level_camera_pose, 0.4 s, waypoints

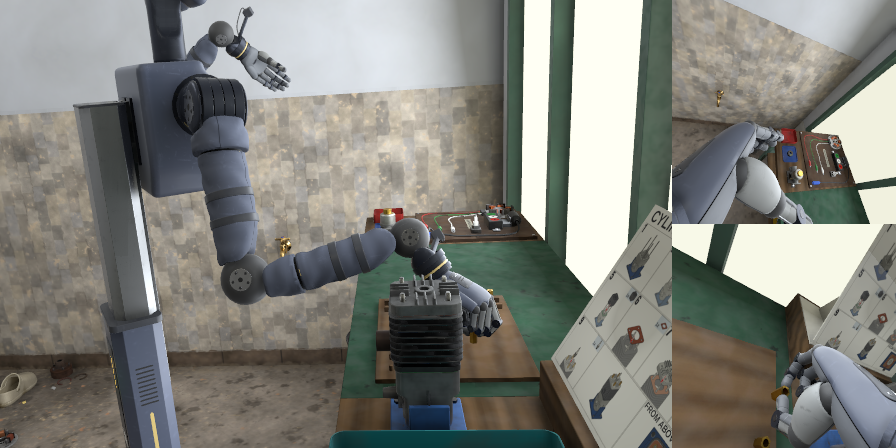R 222 503 1004, 4 100 -2, 89 -5 -46, 2, tips 18 34 106, 20 57 108, 6 43 66, -10 40 59, -21 40 54. L -158 22 1870, 82 54 -17, 1 -32 -95, 96, tips 15 12 123, 21 -106 124, 4 -106 125, -13 -107 122, -28 -104 102. Base. Camera 576, -2 26 97, 100 7 0
R555626501504600498589495454002t500500500i500500500m500500500r500500500l500500500 L461505717582554483501468405096t500500500i500500500m500500500r500500500l500500500 B500500500

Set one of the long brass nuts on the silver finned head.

R555603491516598493594482472000t501507497i501492496m500500498r500501499l500501498 L460505717
